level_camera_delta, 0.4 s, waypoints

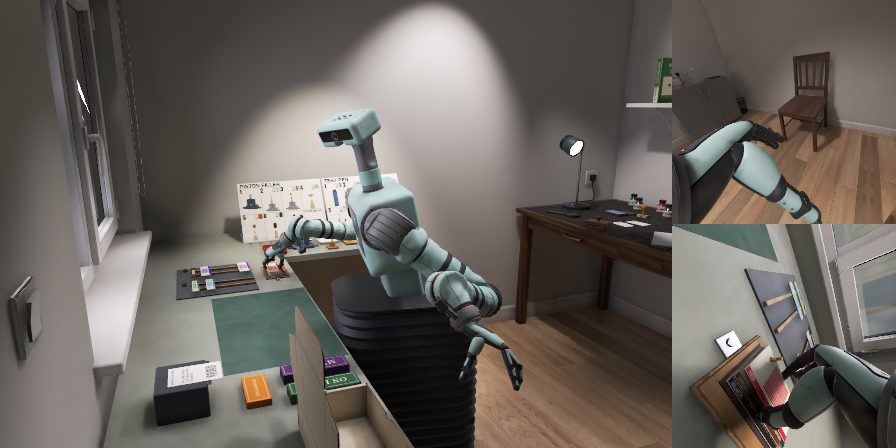R -261 626 1852, -13 92 38, -96 -2 -29, 29, tips 14 11 104, 13 66 105, 5 38 53. L 285 533 865, -18 82 -54, -94 2 34, 81, tips 13 10 103, 18 -89 104, 3 -90 105. Base. Camera 649, -1 24 97, 100 2 0

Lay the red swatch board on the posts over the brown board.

R500500500500500500504t499497500i501503500m500500501 L500500500t500500500i500500500m500500500
